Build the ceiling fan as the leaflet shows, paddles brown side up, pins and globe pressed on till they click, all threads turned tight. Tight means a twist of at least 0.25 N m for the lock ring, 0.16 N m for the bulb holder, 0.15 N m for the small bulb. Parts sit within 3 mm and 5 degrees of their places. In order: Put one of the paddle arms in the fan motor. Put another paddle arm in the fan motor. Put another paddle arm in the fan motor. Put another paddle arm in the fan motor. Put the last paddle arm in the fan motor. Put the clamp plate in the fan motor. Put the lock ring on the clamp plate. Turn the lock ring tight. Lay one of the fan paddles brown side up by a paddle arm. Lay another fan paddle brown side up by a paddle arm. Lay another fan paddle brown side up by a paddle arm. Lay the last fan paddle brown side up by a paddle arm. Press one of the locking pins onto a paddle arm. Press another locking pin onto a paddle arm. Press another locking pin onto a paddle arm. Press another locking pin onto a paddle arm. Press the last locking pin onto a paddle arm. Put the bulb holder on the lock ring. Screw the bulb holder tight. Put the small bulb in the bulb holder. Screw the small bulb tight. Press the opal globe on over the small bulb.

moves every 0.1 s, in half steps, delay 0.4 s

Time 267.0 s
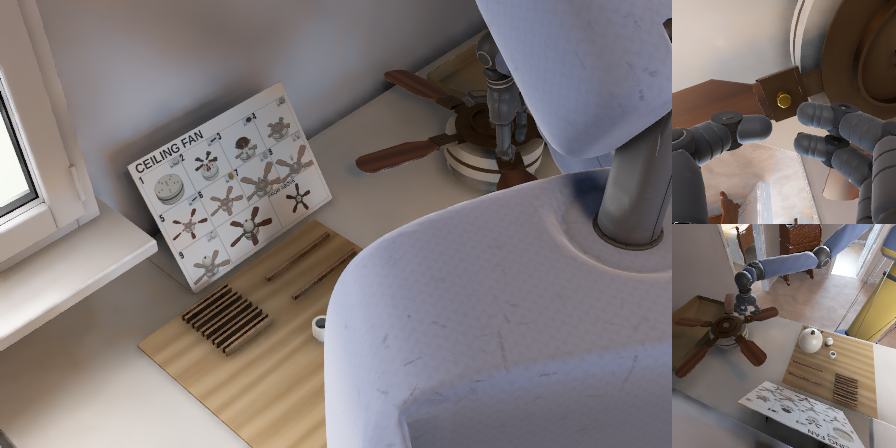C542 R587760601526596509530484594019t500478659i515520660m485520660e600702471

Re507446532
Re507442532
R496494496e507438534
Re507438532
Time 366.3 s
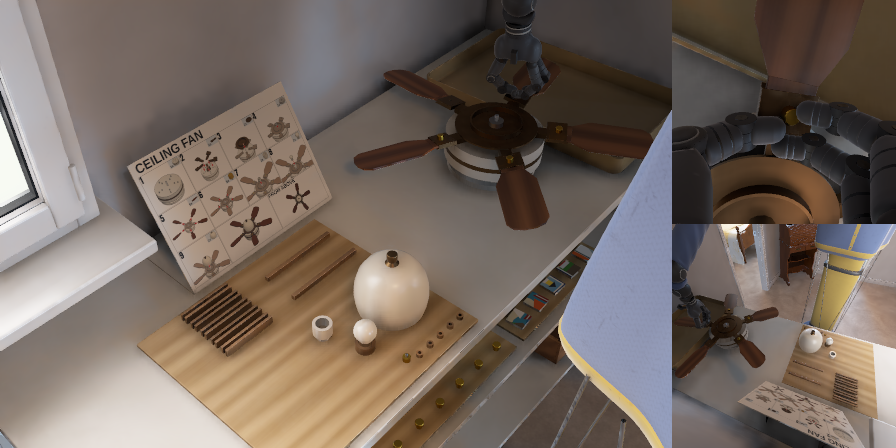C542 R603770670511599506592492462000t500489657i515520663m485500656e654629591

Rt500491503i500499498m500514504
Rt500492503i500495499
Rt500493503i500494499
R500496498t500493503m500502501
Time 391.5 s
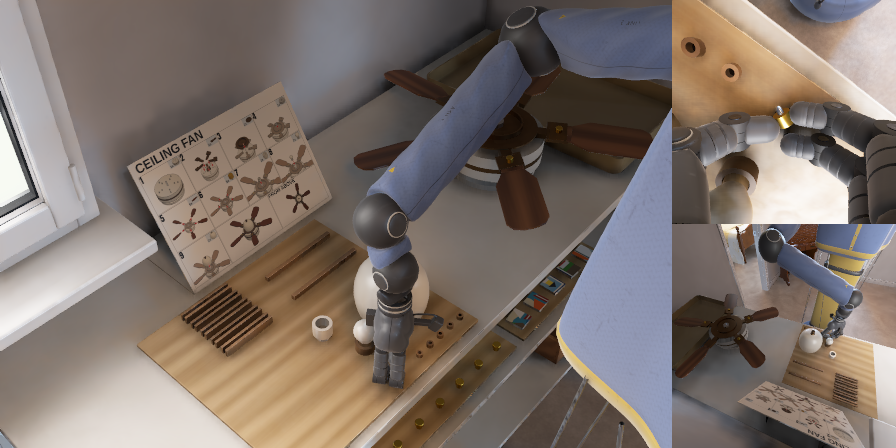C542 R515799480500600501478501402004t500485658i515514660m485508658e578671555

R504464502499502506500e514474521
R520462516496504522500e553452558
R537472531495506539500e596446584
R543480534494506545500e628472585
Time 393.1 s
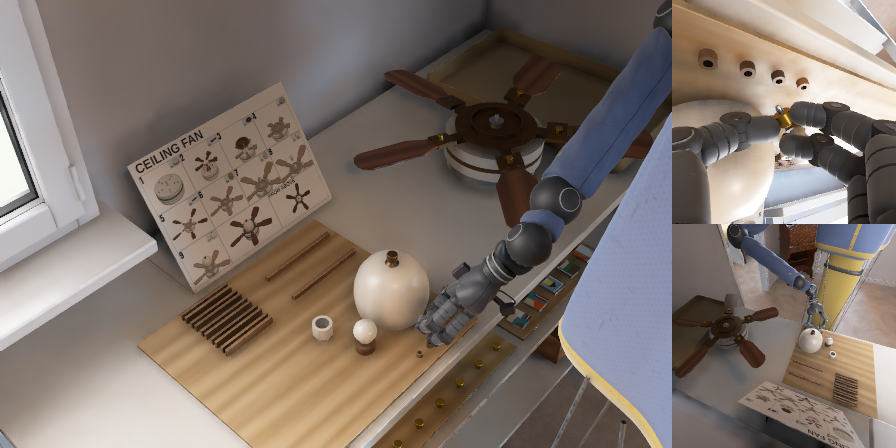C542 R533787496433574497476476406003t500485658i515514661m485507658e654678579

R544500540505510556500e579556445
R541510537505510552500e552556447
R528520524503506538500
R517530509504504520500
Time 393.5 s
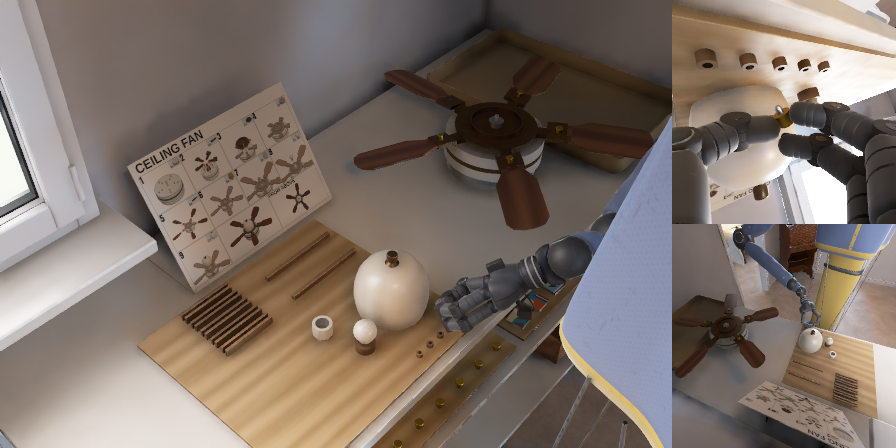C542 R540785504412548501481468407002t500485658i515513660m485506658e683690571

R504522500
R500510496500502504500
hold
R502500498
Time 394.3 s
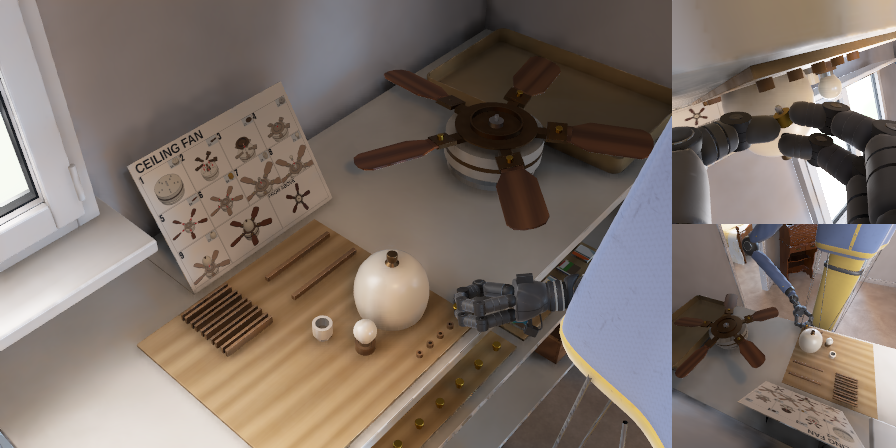C542 R548789511402517507487464407002t500485658i515513660m485506658e695704558

R502510500
R504508500502500498500
R504506498
R502504498
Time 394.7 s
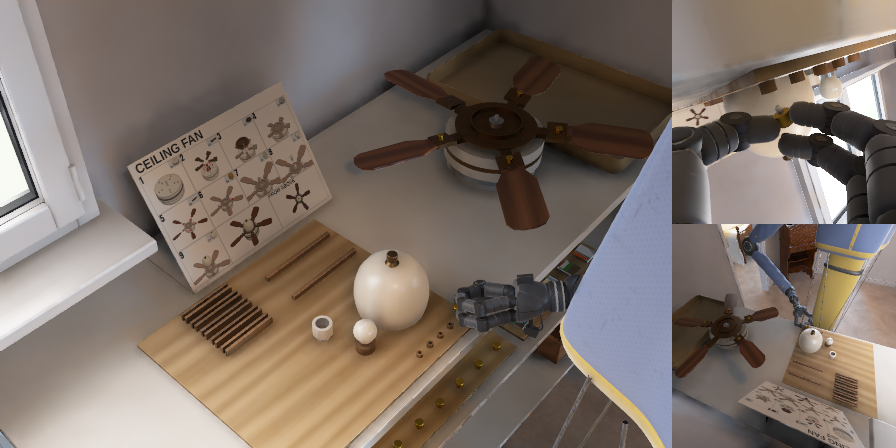C542 R548790511402517507487464407002t500485658i515513660m485506658e695705558

R500504498
R500502498
R500502498
R500504498
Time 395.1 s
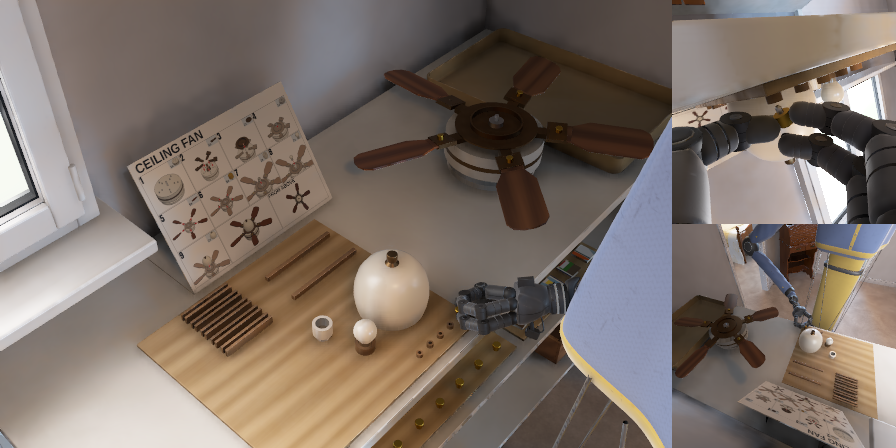C542 R549792511402518507487465407002t500485658i515513660m485506658e695705558

R502504498
R502502500
hold
hold
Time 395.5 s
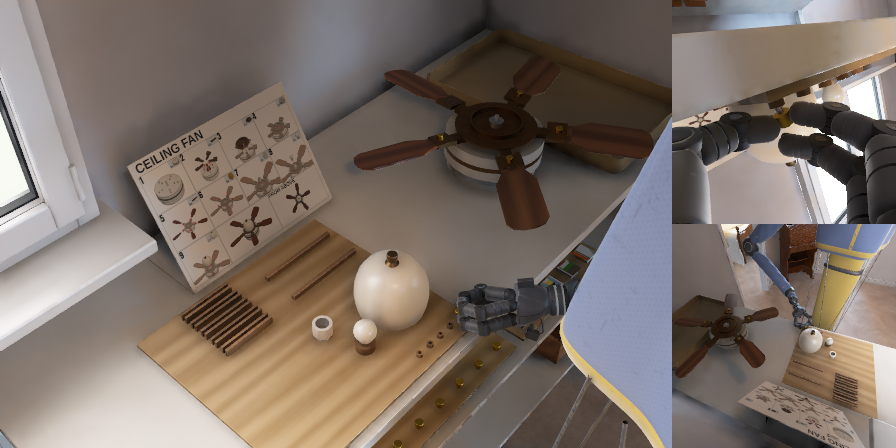C542 R549793512402518507487465407002t500485658i515513660m485506658e695706557

Rt500503499i500494497
Rt500501500i500498499
Rt500499500i500501500m500501500
Rt500498500i500502500m500502500
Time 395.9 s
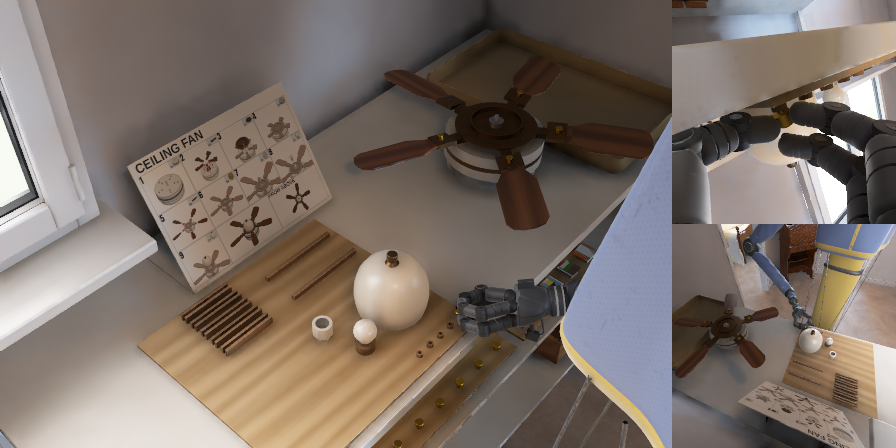C542 R549794512402518507487465407002t500485658i515514660m485506658e695706557

Rt500496499i500503499m500504500
Rt500496499i500504499m500505500
Rt500496500i500504500m500510501
Ri500502500
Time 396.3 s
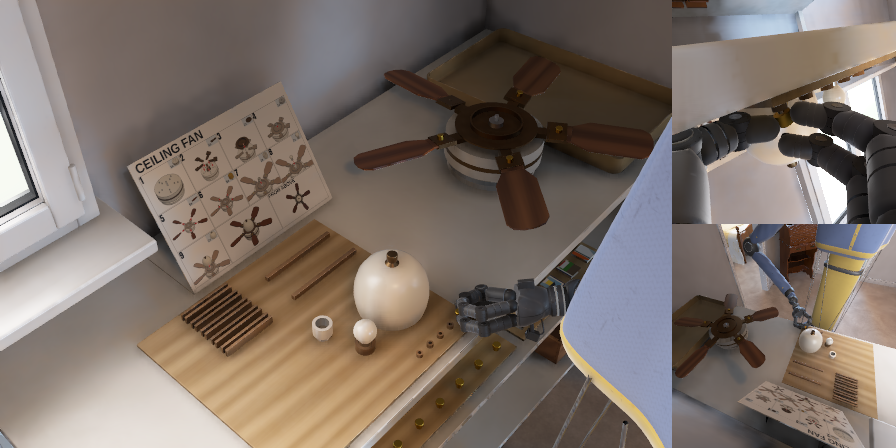C542 R549794512402518507487465407004t500484659i515515661m485506658e695706557

Rm500507502
hold
Rm500502501
hold
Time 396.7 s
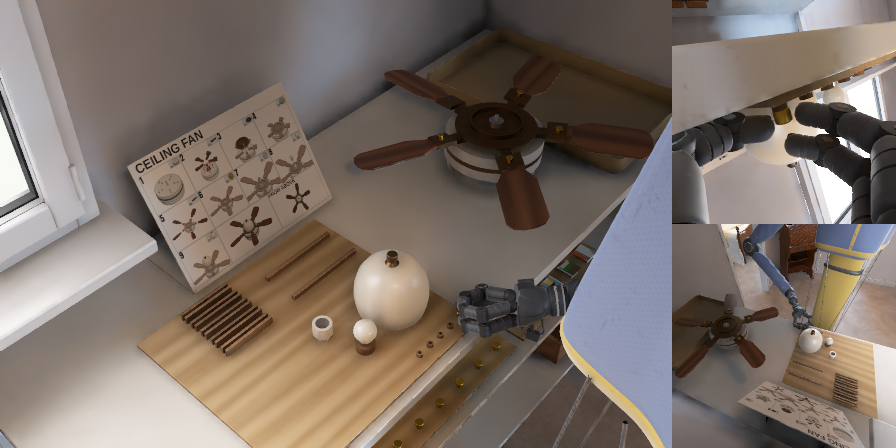C542 R549794512402518507487465407014t500480658i515519660m485514658e695706557

Rt500501500
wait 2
R506478495e507486509
R514456497500498498500t500499500i500501500m500501500e524466518
R516444499499490486500e553436528
R512442499500480474500m500501500e569414532
R506462497501474464500e561414531
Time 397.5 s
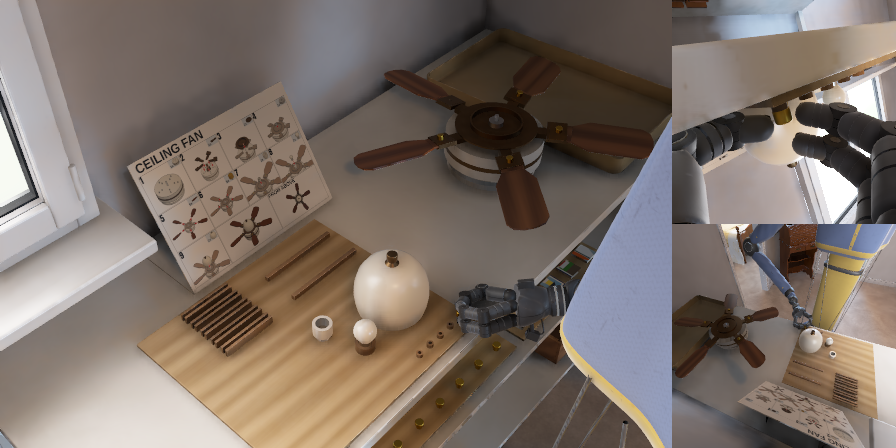C542 R549794512402518507487465407017t500480658i515519660m485519660e695706557

R498484498502470460500e538428527
R494494499504468459500e513438529
R494496501506468457500
R492498501508468455500
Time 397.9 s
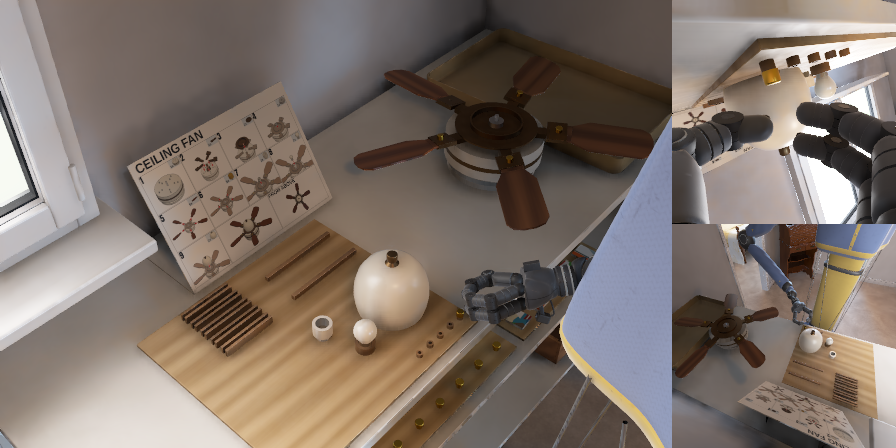C542 R552784512404528501489466407018t500479659i515520660m485519660e704694562

R490498499512468455500
R490498499516466454500
R490498499518464454500
R492500499520466454500
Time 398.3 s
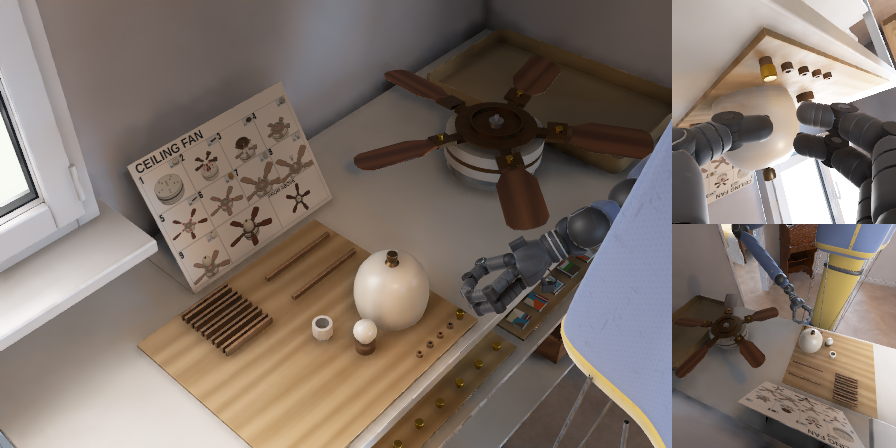C542 R552783511418555483500471404018t500479659i515520660m485520660e707681569

R490500499526466454500e335444541
R490500497528466455500e339478518
R490498495529468459500e355510499
R492502495529470463500e354512489
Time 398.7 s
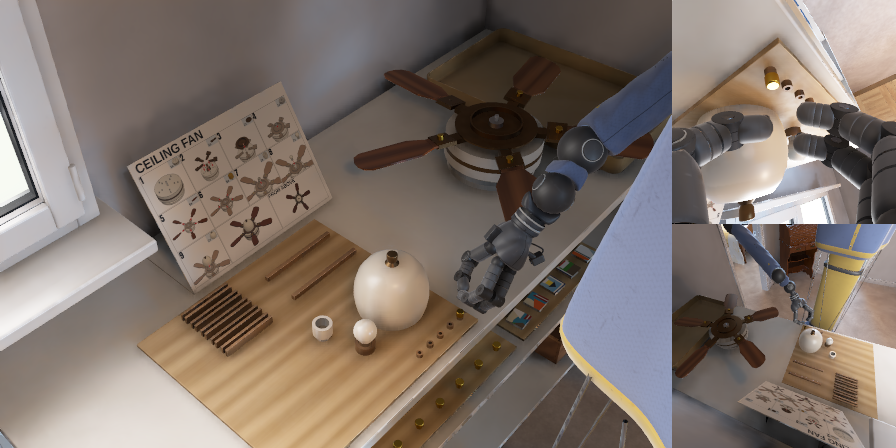C542 R551783511444579474516479404018t500479659i515520660m485520660e685668581

R489506493531470465500e336496484
R489512493531472469500e331484477
R492524495524480478500
R494532497513490487500
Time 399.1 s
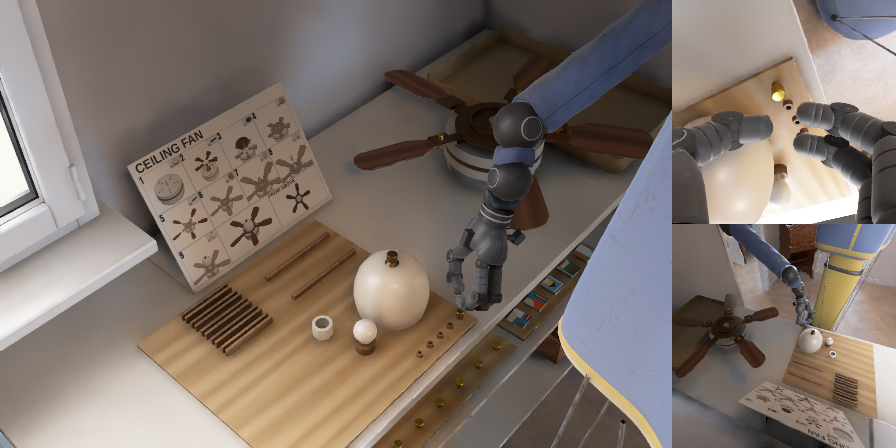C542 R550784511476595481534490407018t500479659i515520660m485520660e655663585

R500524496505496493500
hold
hold
hold
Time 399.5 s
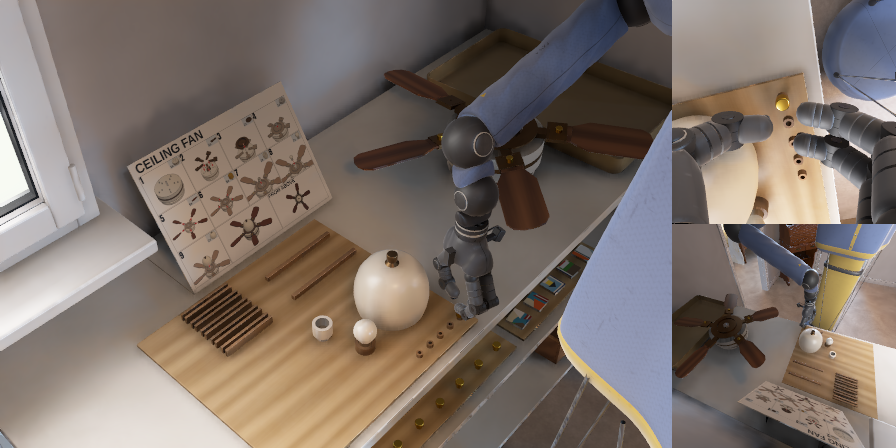C542 R549788511497600498550499414018t500479659i515520660m485520660e625662581

hold
hold
R498510498
R496522498502500502500
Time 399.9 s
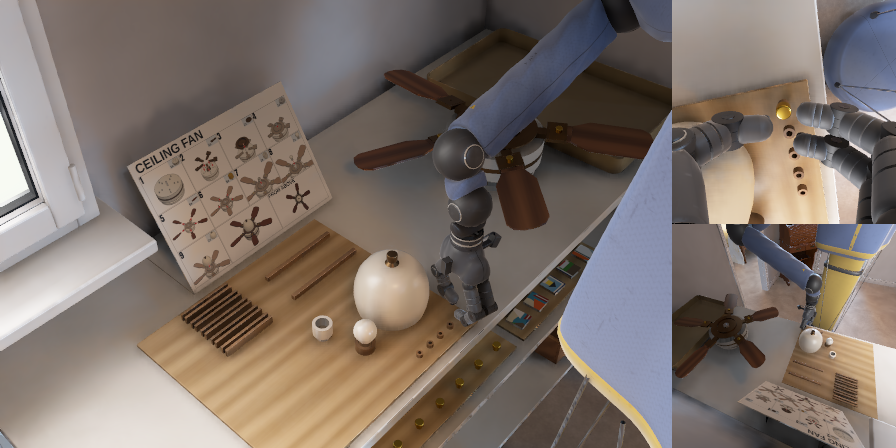C542 R549791511500600500552500415018t500479659i515520660m485520660e621664579

R496522496
R500516496
R502508498
R500502498
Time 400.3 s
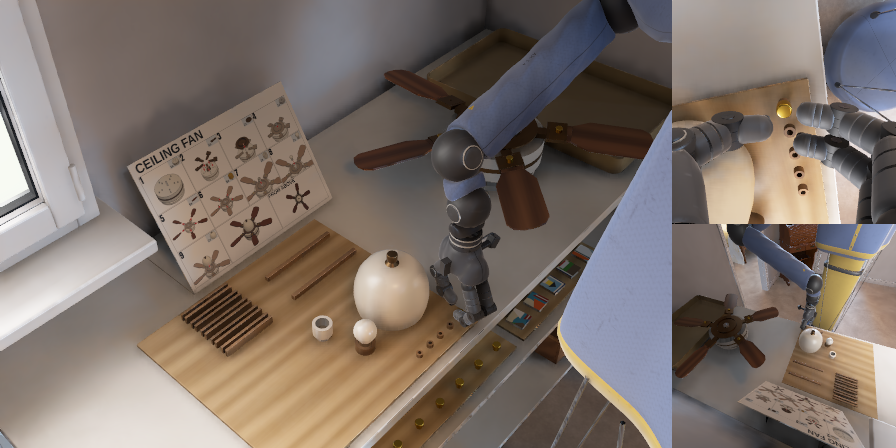C542 R549792511500600500552500415018t500479659i515520660m485520660e620665579

hold
Rt500505500i500496500m500496500
Ri500495500m500495500
Rt500505500i500495500
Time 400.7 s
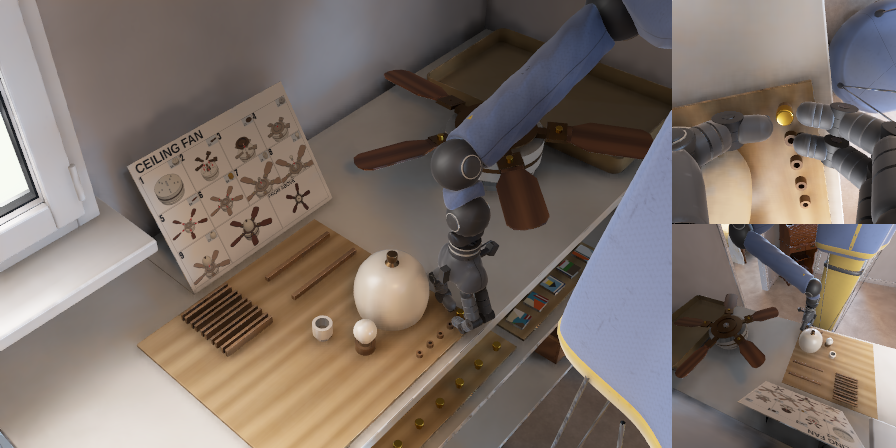C542 R549796511500600501552501415018t500479659i515520660m485520660e620667578

Rt500504500i500495500m500495500
Ri500499500m500495500
Rt500498500m500495500
Ri500500499m500495500
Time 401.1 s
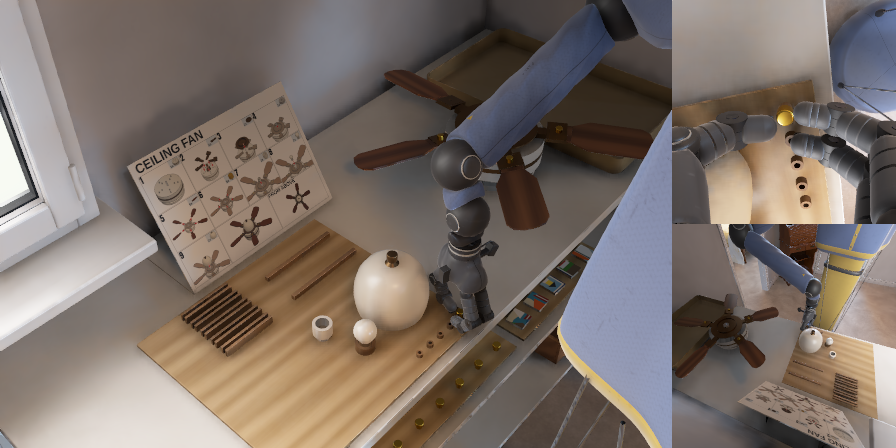C542 R548796511500600501552501415011t500483659i515516660m485516660e620667578

Rm500495500
Rt500503499i500498499m500500499
Rt500505498i500497499m500500499
Rm500501499
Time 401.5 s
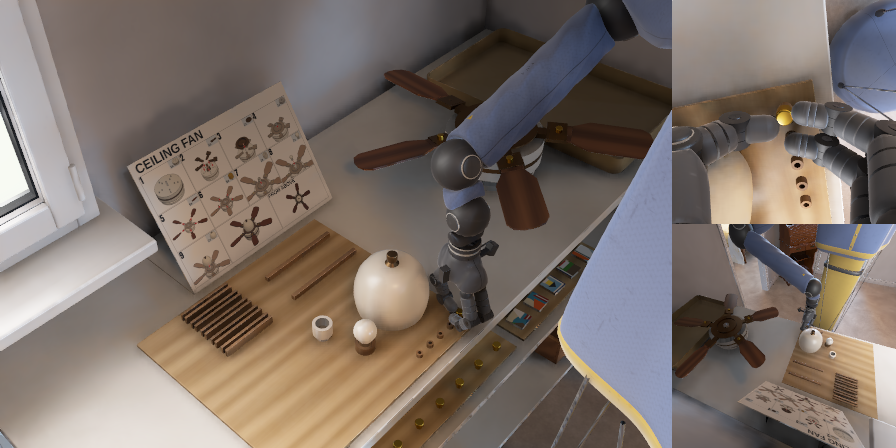C542 R548796511499600501552501415007t500484659i515515661m485511660e620667578

Rt500503499
Ri500496499
hold
hold
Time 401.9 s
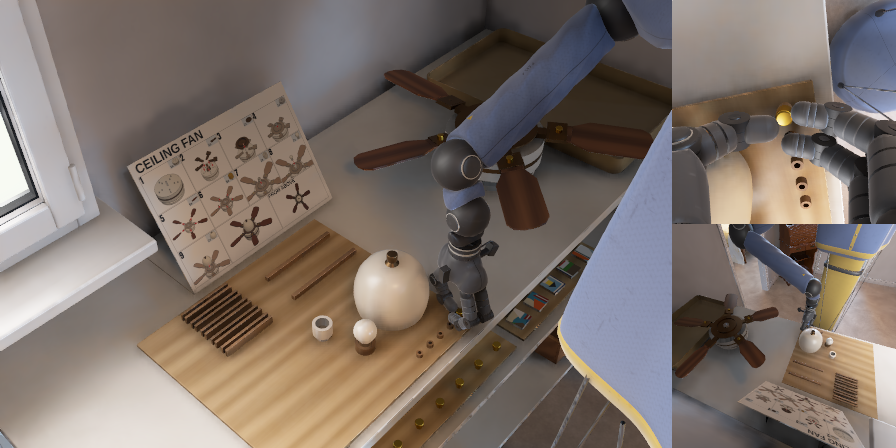C542 R548796511500600501552501415005t500484658i515515660m485509659e620667578

R500476498i500495498m500499500
R500452500
R501426514500504498500t500504498
R503408536498510498500e527432528
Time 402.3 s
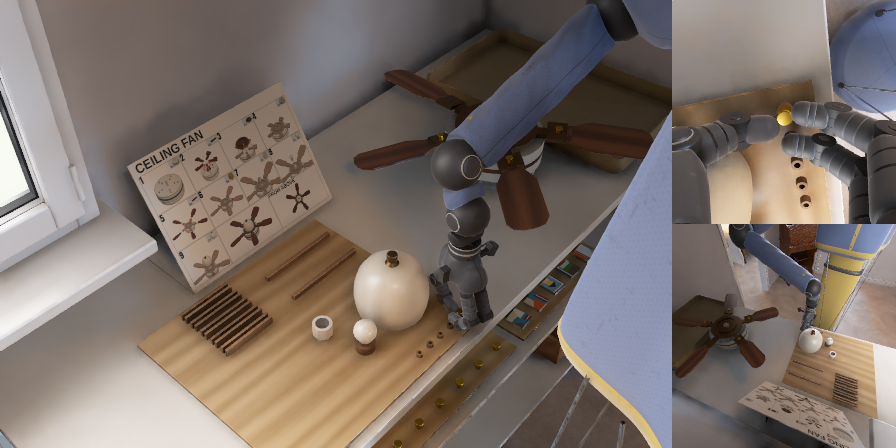C542 R548796511499600501552501415005t500485659i515515661m485509659e620667578

R504416570498516498500m500499500
R509438602496524498500i500494497
R510462618496528498500t500505497m500499499
R511476626496528498500
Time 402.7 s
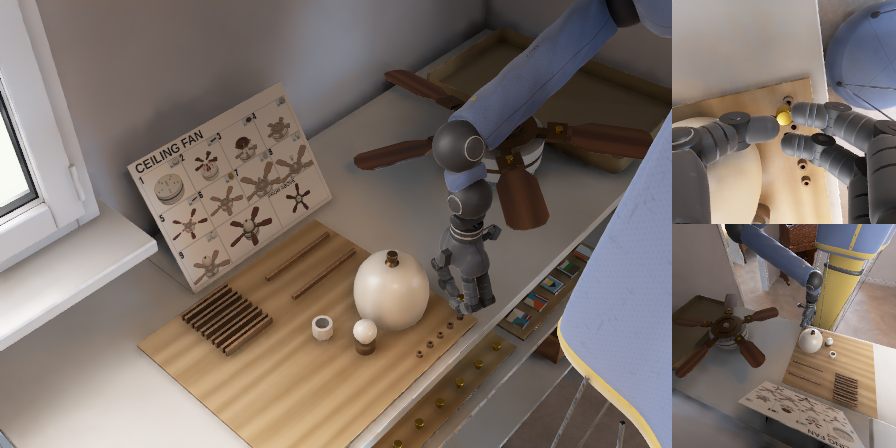C542 R549784513500600500550501413005t500485659i515515661m485508659e621662580

R509480628496530498500i500493497m500499499e567470514
R509480626496530498500m500499500
R509478622496528500500
R511478624496528500500
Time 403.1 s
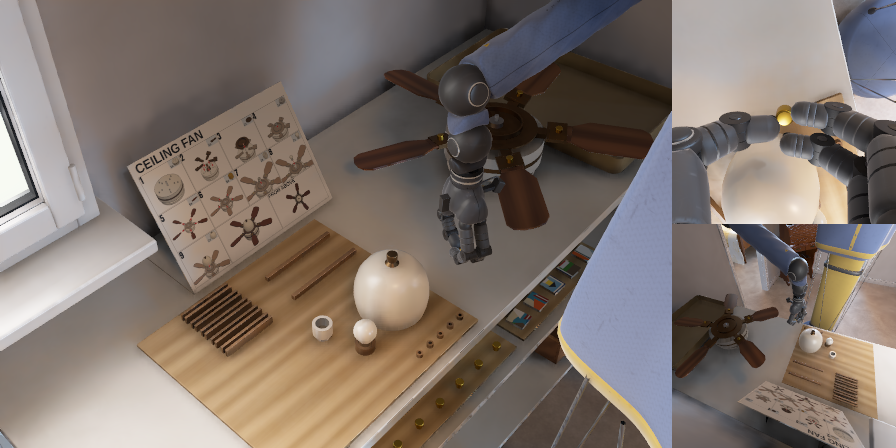C542 R551773536500600497534498406004t500485659i515515661m485507658e635649587

R513480625498530500500
R511480624498530500500e528484504
R509480624496528500500e520484502
R511480624496528500500e516492501
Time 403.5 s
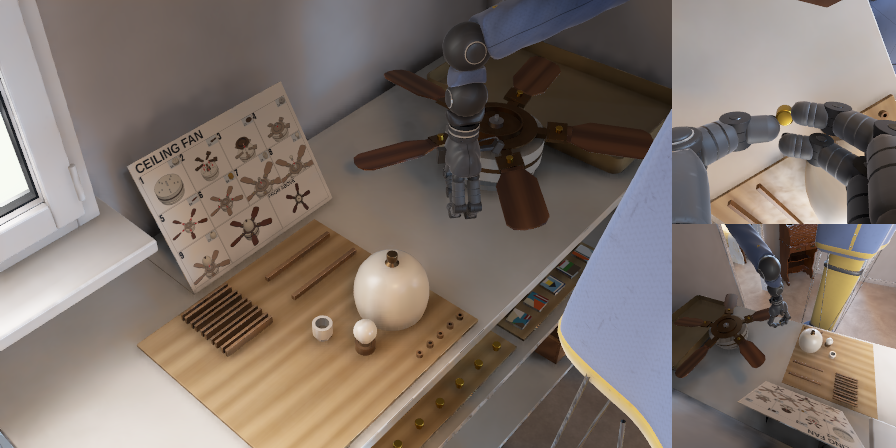C542 R553769564500600493512493401004t500485659i515515661m485506658e649644589

R511480626498530500500e510492499
R511480624498530502500e496494502
R511478622498528502500
R511478624498528502500
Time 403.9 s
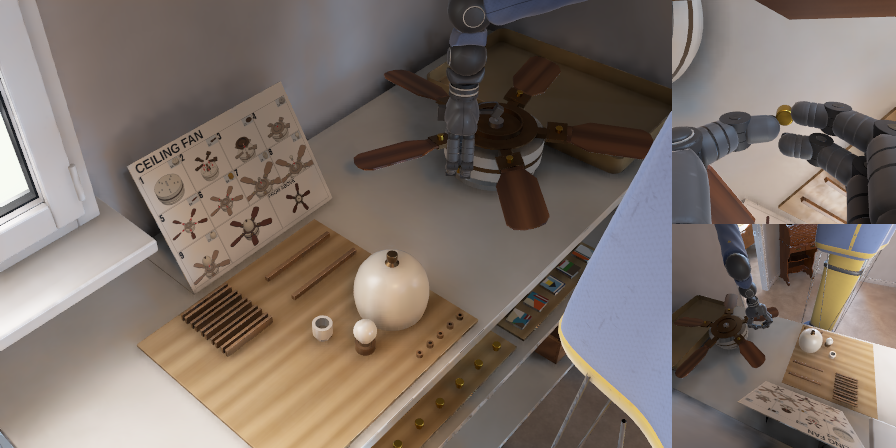C542 R556765592498599489490489401003t500485659i515515661m485506658e657640590

R511478622498530502500
R511480622498530502500
R511480622498528502500
R510482620500528502500e417494495
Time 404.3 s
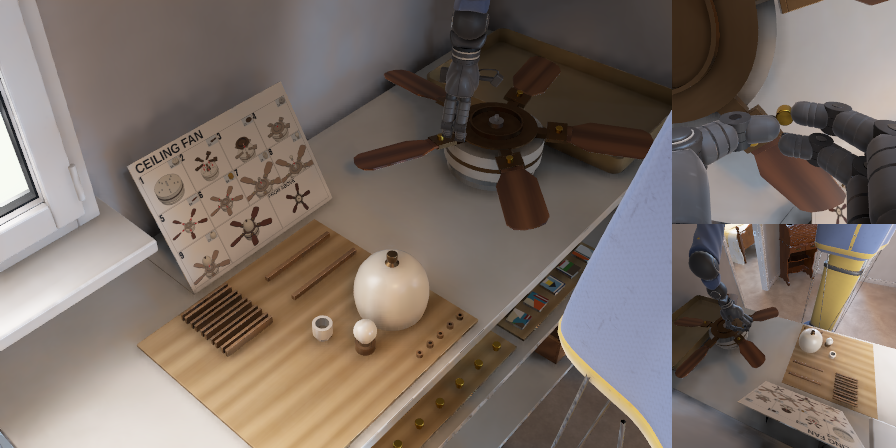C542 R558761620494599487468486406003t500485659i515515661m485506658e657638590

R510488610500528500500e397482489
R509492602500526502500e382490484
R503510578502520502500e381524476
R498532548502512500500e380558462
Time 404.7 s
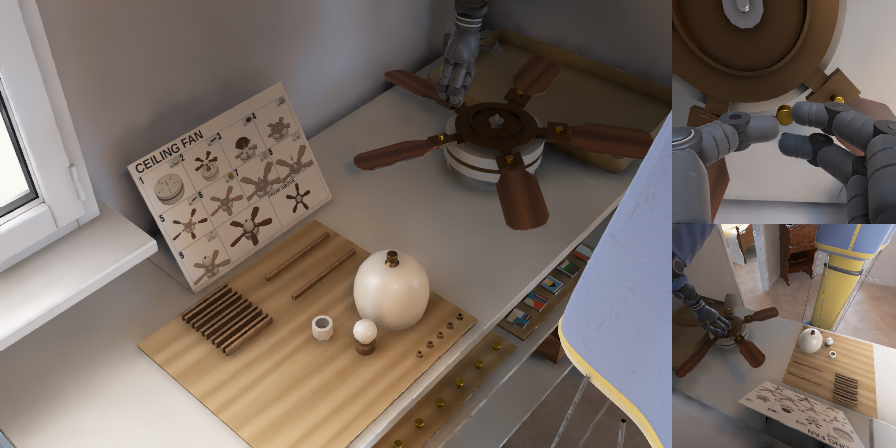C542 R560757645490598485451482415003t500485659i515515661m485506658e649638590

R494544519502506500500e400572463
R490538501504502500500e435562470
R497524490
hold
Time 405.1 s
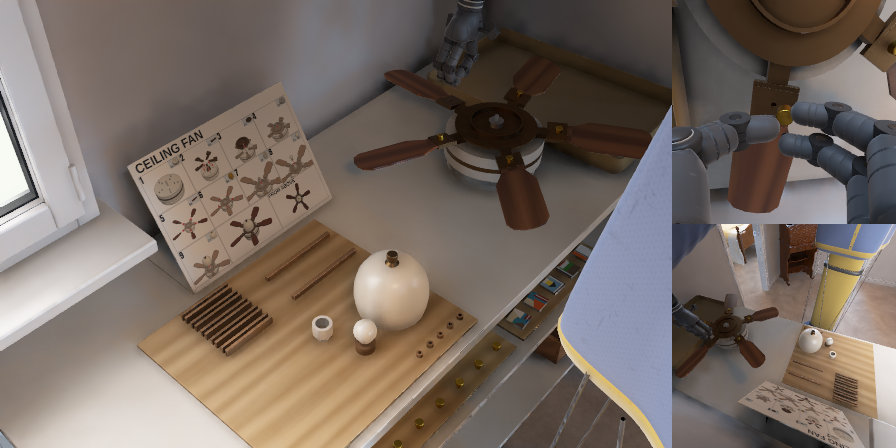C542 R562759668485598485435479427003t500485659i515515661m485506658e628636587

hold
hold
hold
R501504488502502500500
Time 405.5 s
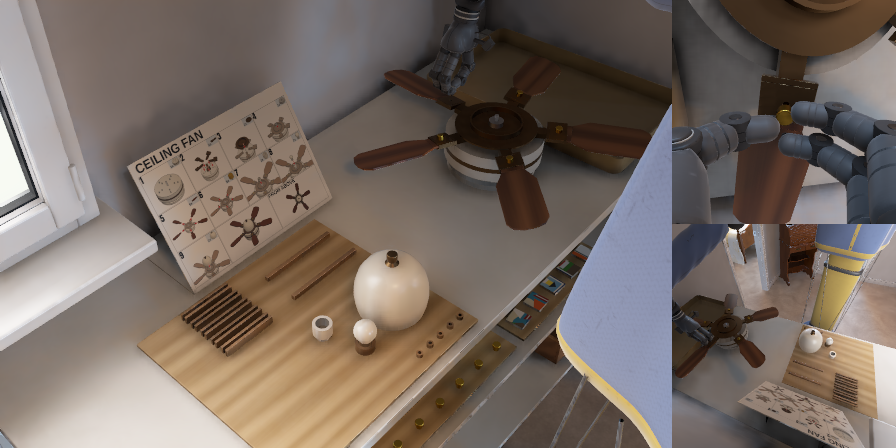C542 R561766671485598486434479428003t500485659i515515661m485506658e616646582

R503508486
hold
hold
R501496490
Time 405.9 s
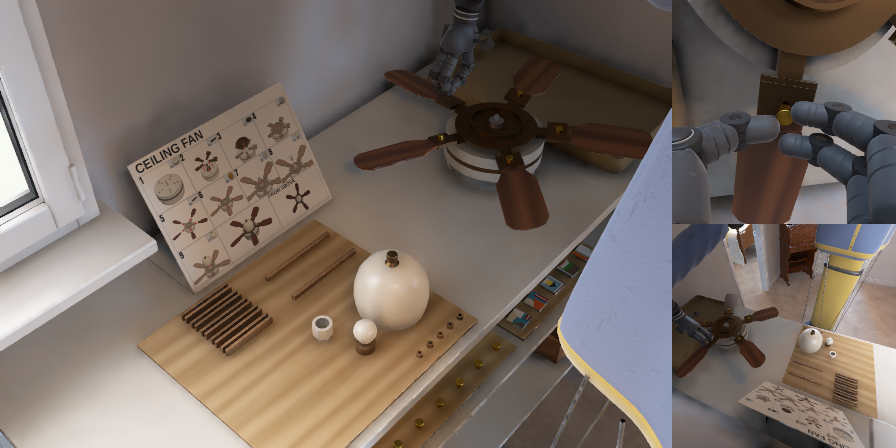C542 R560766671485598486434480427003t500485659i515515661m485506658e616646582

hold
hold
R503500490
R503504488
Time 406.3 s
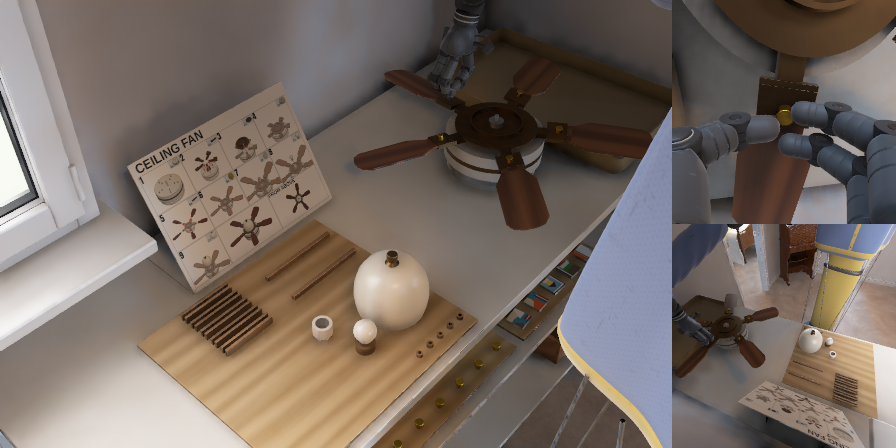C542 R561768670485598487434480428003t500485659i515515661m485506658e618646583

R503504488t500505498i500492496
R503504490
hold
hold
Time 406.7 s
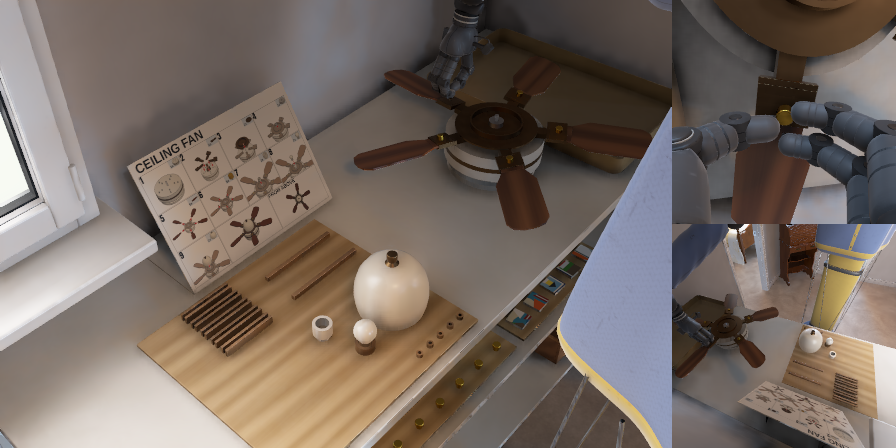C542 R560768670485598487434480428003t500485659i515515661m485506658e618646583

hold
R501502488t500508496i500490495m500498499
R501504488500500502500t500511494i500488493m500495497
R501506488i500487493
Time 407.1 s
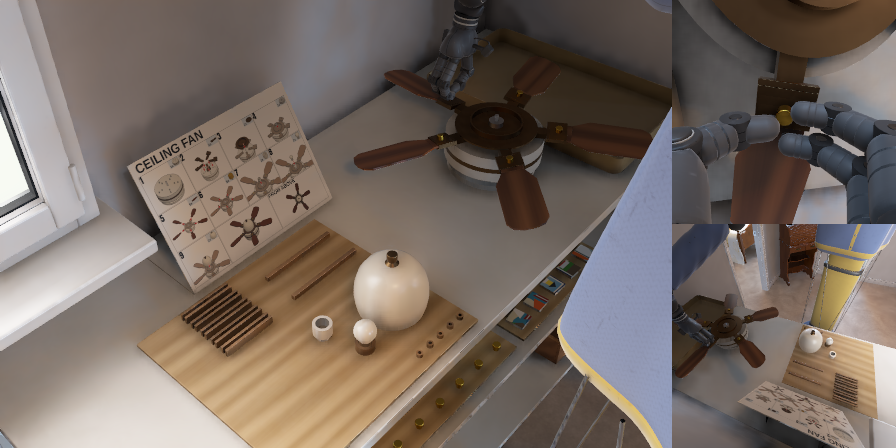C542 R560769670485598487434480428003t500485659i515515661m485506658e617647582

R503506488498500500500t500512494
hold
hold
hold
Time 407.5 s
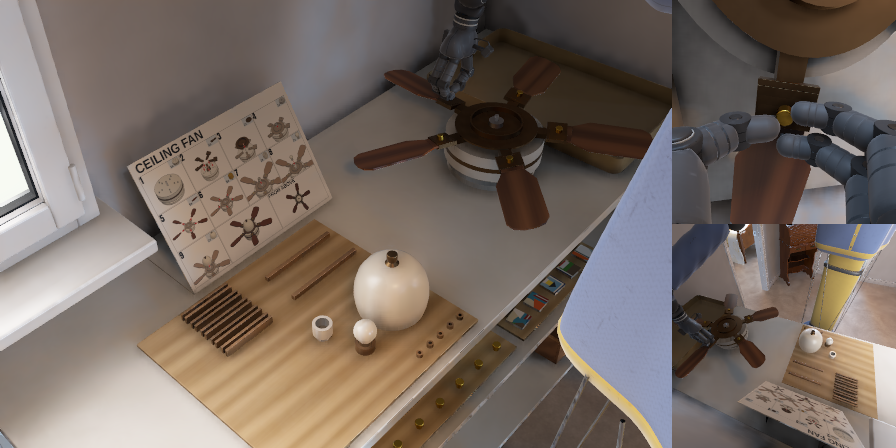C542 R560769670484598487434480428002t500485659i515515660m485503657e617648582

R501508488t500516491i500482490m500496498
R501512488498500502500t500518489i500480489m500494497
R501512488t500518489i500478488m500494497
hold
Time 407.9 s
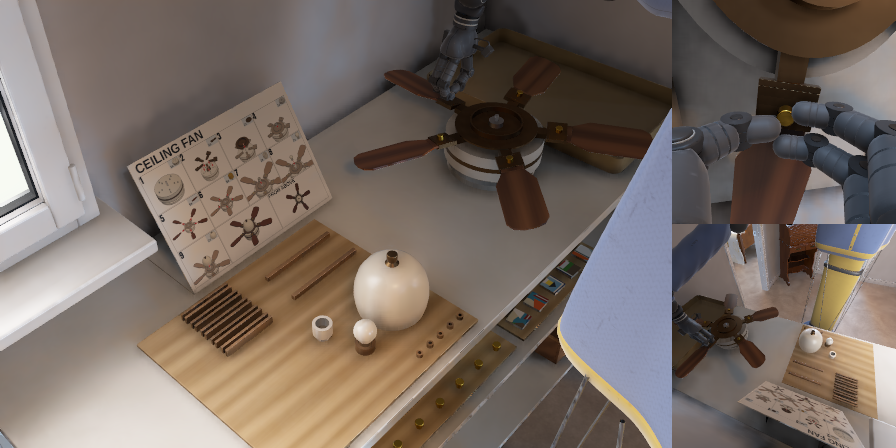C542 R560769670484598486434479428001t500486659i515516660m485501655e614649581

R499512486500500500500
hold
Rt500519487i500480490
hold
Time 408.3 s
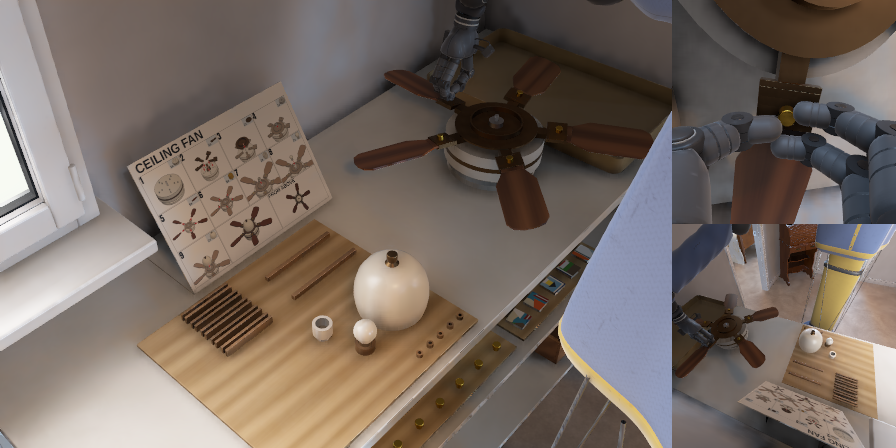C542 R560770670483597485434478428000t500487658i515517660m485499655e612651580

Rt500521485i500477488m500493495
R499512488498500500500t500523484i500474487m500491494
R499516488t500524483i500473486
R499516486i500473486
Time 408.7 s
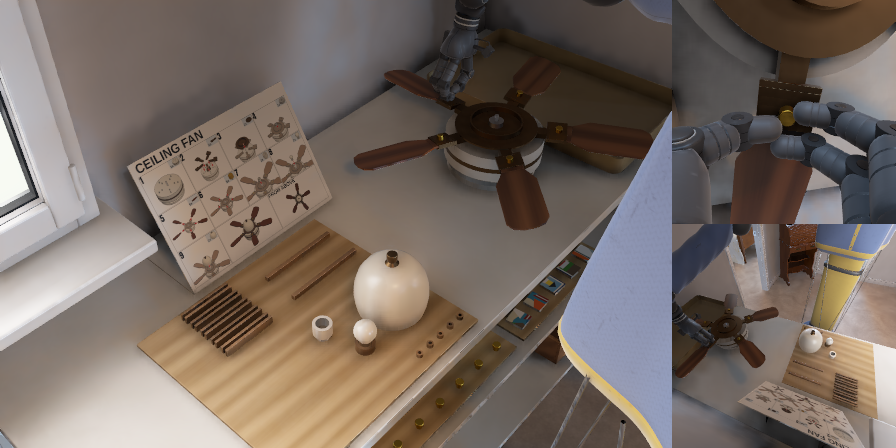C542 R560770670483597485434478428000t500487658i515517660m485499655e611651580

R499518486500500502500m500491493
hold
hold
R497510484
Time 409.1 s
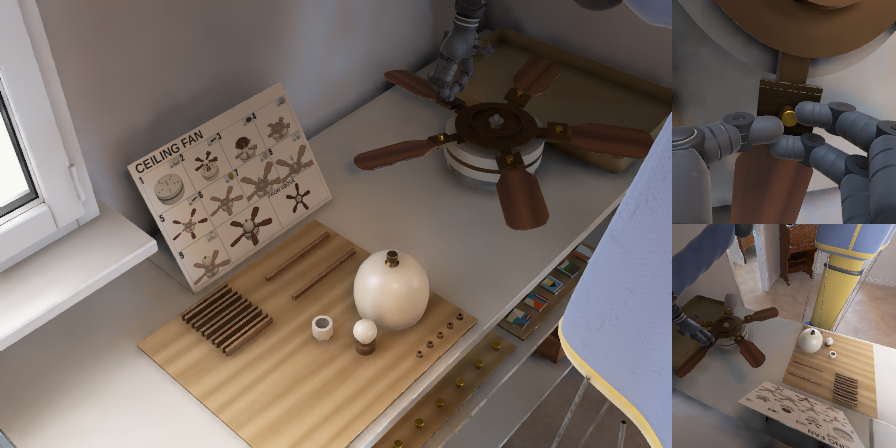C542 R560770670483597484434477428000t500488657i515518661m485499655e609653578

hold
hold
R499512484506502497500e510504503
R497510484509502493500e523488510
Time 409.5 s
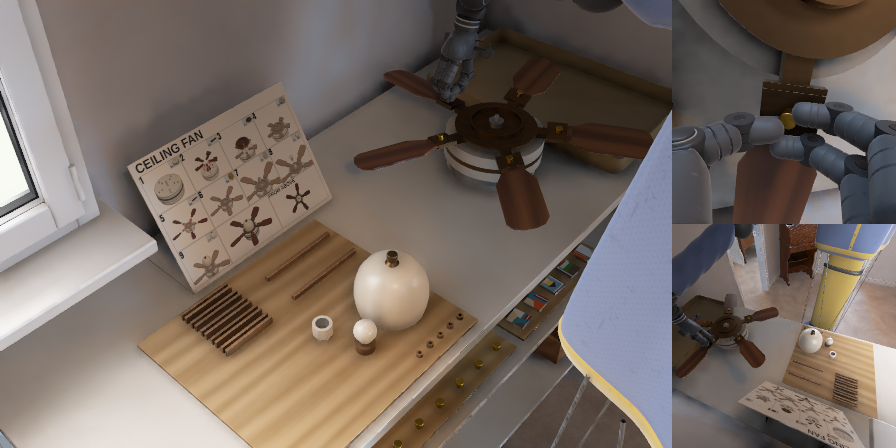C542 R561772671483597483434476428000t500488657i515516659m485498655e609653578

R498512482511502493500e533492515
R496510482513500493500e533500513
R497510484511500493500e529502508
R497510484509500493500e520502502
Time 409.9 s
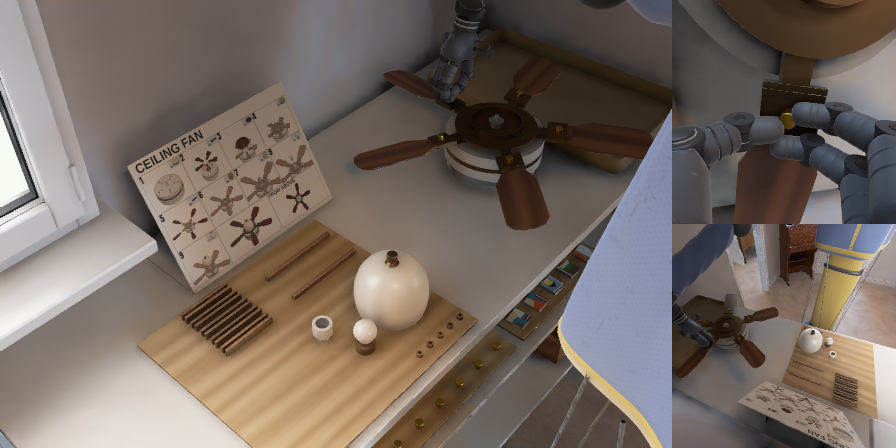C542 R561772671484598486434479428000t500488657i515515658m485498655e611652579

R495510484508500495500e506510499
hold
hold
R497510486
